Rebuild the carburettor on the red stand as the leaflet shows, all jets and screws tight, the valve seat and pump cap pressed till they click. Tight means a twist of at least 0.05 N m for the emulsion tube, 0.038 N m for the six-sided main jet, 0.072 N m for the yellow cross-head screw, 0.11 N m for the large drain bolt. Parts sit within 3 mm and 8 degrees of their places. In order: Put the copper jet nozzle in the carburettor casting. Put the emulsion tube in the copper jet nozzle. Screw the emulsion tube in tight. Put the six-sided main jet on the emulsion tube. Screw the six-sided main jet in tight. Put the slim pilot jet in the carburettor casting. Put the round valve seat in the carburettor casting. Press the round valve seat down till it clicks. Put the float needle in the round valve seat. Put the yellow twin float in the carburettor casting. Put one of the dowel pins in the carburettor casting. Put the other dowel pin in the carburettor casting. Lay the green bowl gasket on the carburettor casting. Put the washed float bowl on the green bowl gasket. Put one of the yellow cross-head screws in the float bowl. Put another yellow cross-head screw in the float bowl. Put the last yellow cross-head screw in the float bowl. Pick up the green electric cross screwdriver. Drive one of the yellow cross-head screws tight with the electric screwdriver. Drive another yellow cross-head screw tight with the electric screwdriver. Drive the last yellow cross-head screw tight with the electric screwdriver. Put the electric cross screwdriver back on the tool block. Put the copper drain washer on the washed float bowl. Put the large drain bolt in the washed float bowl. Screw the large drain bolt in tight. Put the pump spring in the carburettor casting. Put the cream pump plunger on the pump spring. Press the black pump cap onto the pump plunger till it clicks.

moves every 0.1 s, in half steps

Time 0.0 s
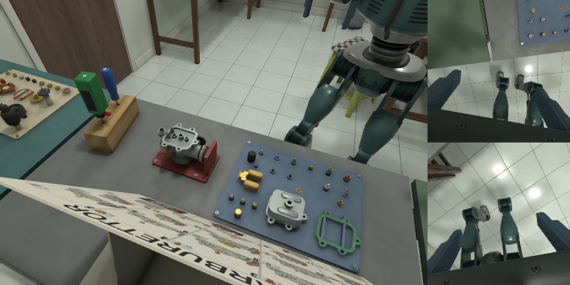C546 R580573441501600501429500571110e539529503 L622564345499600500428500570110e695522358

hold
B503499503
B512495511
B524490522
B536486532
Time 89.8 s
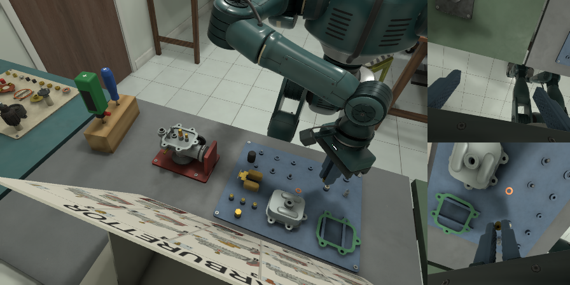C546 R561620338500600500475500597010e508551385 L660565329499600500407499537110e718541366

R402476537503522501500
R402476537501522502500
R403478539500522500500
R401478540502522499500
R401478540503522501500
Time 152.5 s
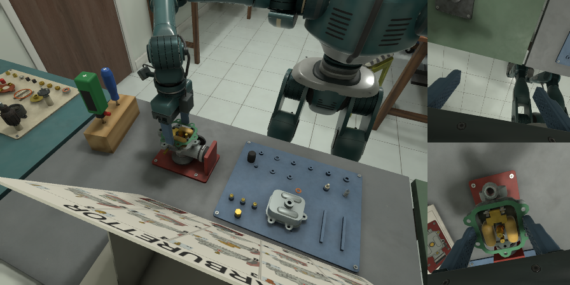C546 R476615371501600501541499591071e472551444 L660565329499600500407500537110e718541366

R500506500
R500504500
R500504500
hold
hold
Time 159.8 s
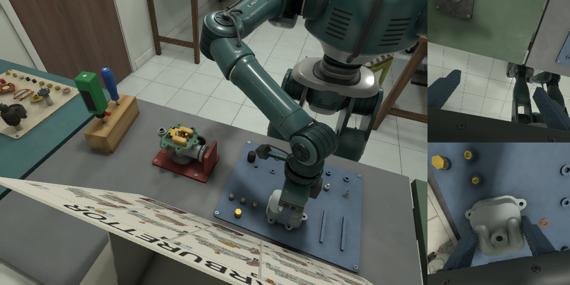C546 R541634327499600501540500592064e504559388 L660565329499600500407500537110e718541366

R500500500500500500490
R500500500500500500490
R500500500500500500490
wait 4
R498480501
R496456502e491470505
R481432512e478454518
R464422526
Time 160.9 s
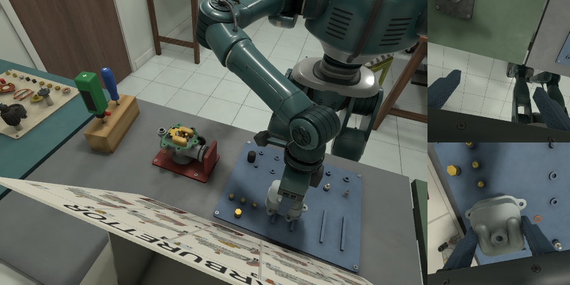C546 R538623329499600500540500592064e502554390 L660565329499600500407499537110e718541366

R441432542
R424448553
R417458557
R417458557500500500500
R418460558
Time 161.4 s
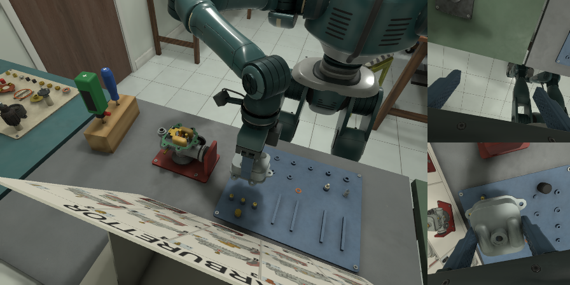C546 R517610343500600500540500592064e486546407 L660565329499600500407499537110e718541366

R416460559
R415466558
R414472560
R412482561e473498579
R412490561e479502576
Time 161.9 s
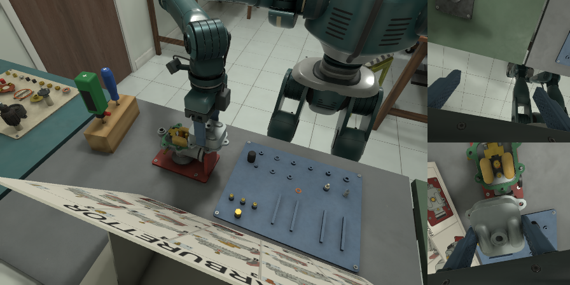C546 R493602359500600500540500592064e475545430 L660565329499600500407499537110e718541366

R418494556e485506566
R424498553e489508562
R443506538
R462514526
R481520515
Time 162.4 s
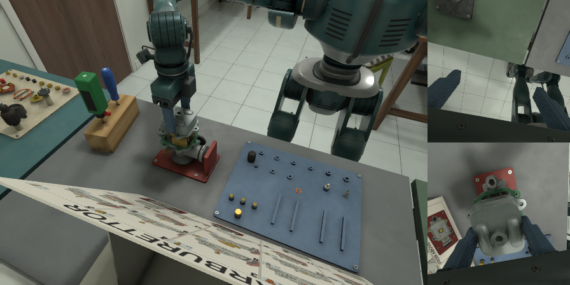C546 R477604370500600500540500592064e472547444 L660565329499600500407499537110e718541366

R493520504
R500512500
R500504500
hold
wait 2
R503504501
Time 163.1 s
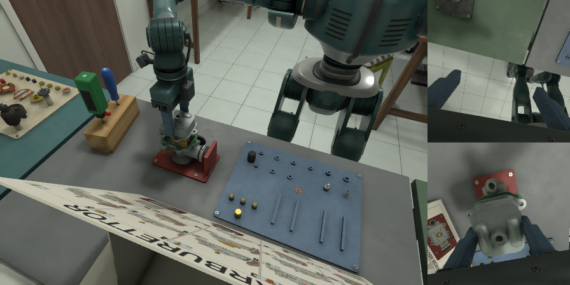C546 R477607370500600500540500592064e472548445 L660565329499600500407500537110e718541366

R503508501
R500510500
R500510500
R500512500
R500510500
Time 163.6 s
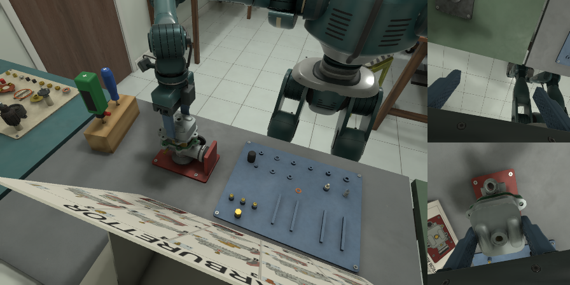C546 R477610371500600500540500592064e472549445 L660565329499600500407500537110e718541366

R500510500
R500510500
R500508500
R500504500
R500502500
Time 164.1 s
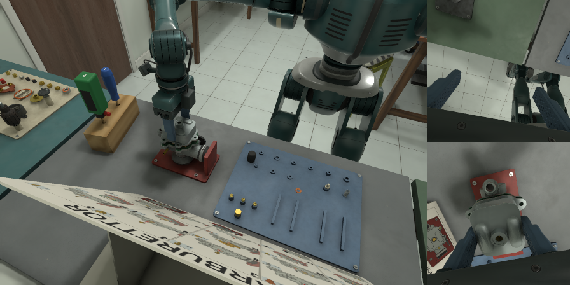C546 R477612371500600500540500592064e472550445 L660565329499600500407500537110e718541366

R500502500
hold
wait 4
R500500500
R500502500
hold
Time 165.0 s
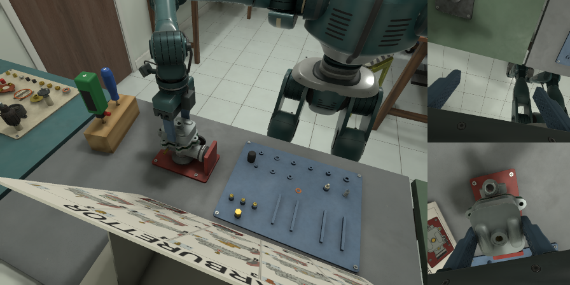C546 R477613371500600500540500592064e472550445 L660565329499600500407500537110e718541366

R501502502
R503504501
R500504500
R500504500
hold
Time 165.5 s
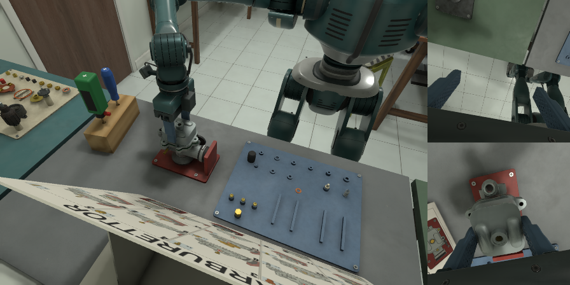C546 R477614371500600500540500592064e472550445 L660565329499600500407500537110e718541366

R500502500
hold
hold
R502500499
hold
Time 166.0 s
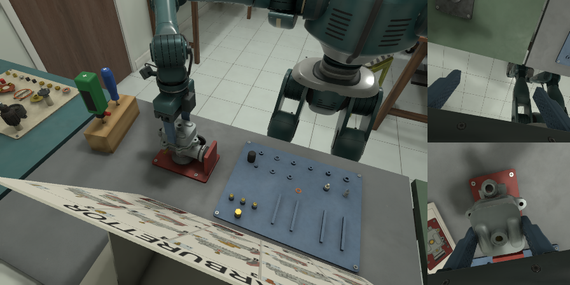C546 R477614371500600500540500592064e472551445 L660565329499600500407500537110e718541366

R500500500
hold
R500500500
R500502500
hold
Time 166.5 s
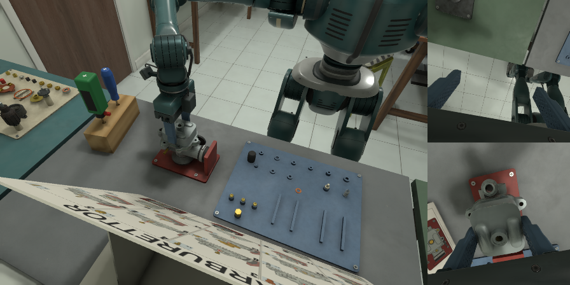C546 R477614371500600500540500592064e472551444 L660565329499600500407500537110e718541366

R500500500
hold
hold
hold
hold
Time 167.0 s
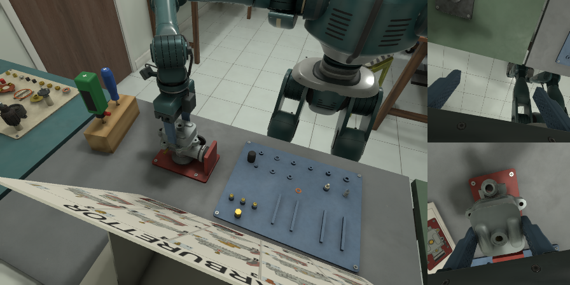C546 R477614371500600501540500592064e472551444 L660565329499600500407500537110e718541366

hold
R500500500500500500510
R500500500500500500505
hold
hold
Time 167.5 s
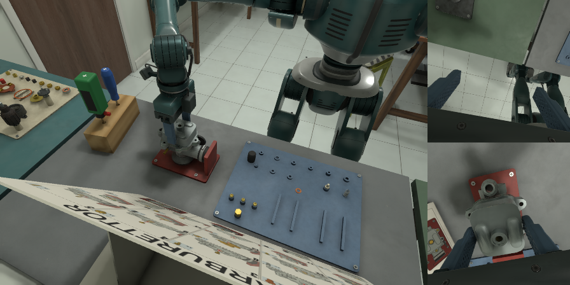C546 R477614371500600501540500592069e472551444 L660565329499600500407499537110e718541366

hold
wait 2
R500482500
R502462499
R512446489500504500500
R526444476501510502500
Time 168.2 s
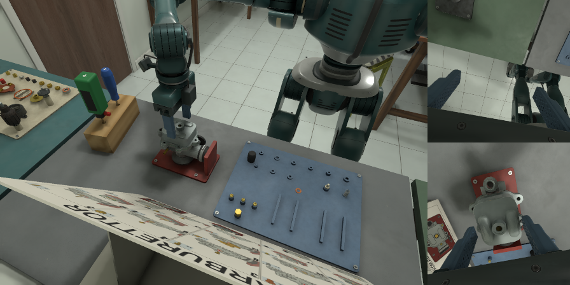C546 R478607370500600500541500591069e472549444 L660565330499600500407500537110e718541366

R546466454501518502500
R564496437500524500500
R571516432502526499500
R571522432500526500460e524492420
R568532436499526498460
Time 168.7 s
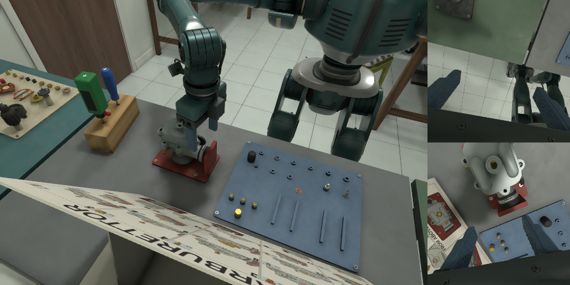C546 R495606354499600502560499580068e477546425 L660565329499600500407500537110e718541365

R567540438499526498460
R564550440500526500460
R558554443498524501461
R551554451498522501500
R541552461498520501500
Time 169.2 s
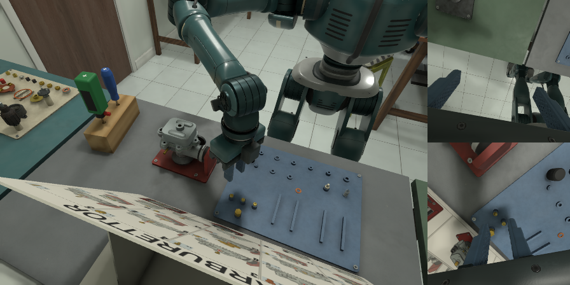C546 R512619338499600502577500564023e486551406 L660565329499600500407500537110e718541365

R527548475499512498500
R515546485499504498500
R506536495
R502524499
R500512500
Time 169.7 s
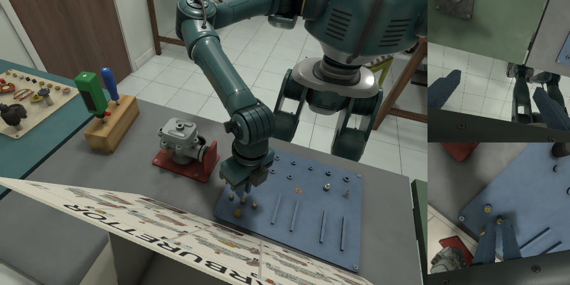C546 R516630335500600501581500559011e490556401 L660565329499600500407500537110e718541365

hold
R500500500
hold
R498502501
R500510500
R501520502
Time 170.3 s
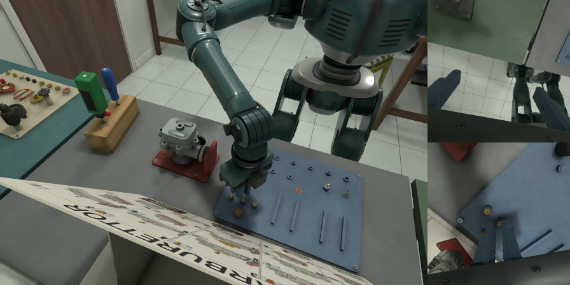C546 R516632335500600501580500559011e490557401 L660565329499600500407499537110e718541365

R501522502498500501500
R500518500
R500510500
hold
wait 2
R500500500
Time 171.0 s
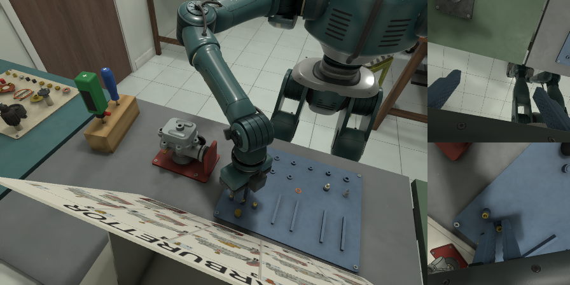C546 R516635335499600500580500559011e490559401 L660565329499600500407499537110e718541365

R500504500
R500506500
R500506500
hold
R500504500
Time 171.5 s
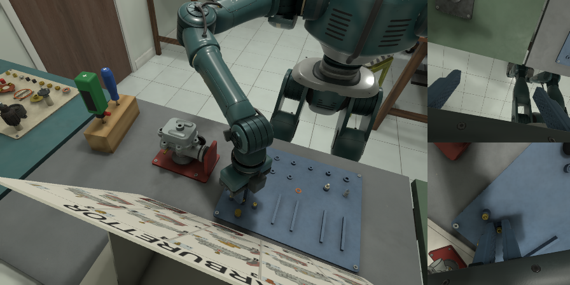C546 R516636335499600500580500559011e490559401 L660565329499600500407500537110e718541365

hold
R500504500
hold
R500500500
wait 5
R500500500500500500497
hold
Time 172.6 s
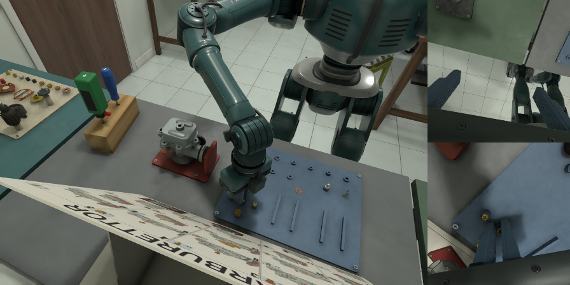C546 R516637335499600500580500559009e490559401 L660565329499600500407499537110e718541365

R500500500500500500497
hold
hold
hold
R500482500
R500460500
